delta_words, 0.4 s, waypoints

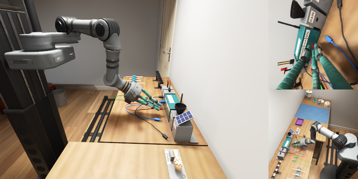R 133 396 615, 84 54 -6, -31 40 -86, 15. Base. Camera 457, 0 42 91, 100 1 0

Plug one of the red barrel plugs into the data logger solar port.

R right 6 close 15 B500500500
